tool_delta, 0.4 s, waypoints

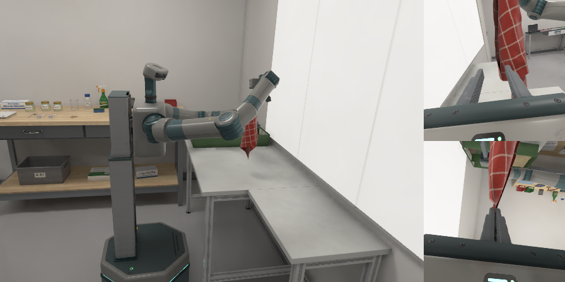R 251 212 1633, -11 27 96, -99 0 -11, 2. L 279 461 1741, 22 11 -97, -97 0 -22, 52. Base. Camera 1536, 1 31 95, 100 -4 0

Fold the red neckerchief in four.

R499500500500500500498 L539486529497503500500 B500500500
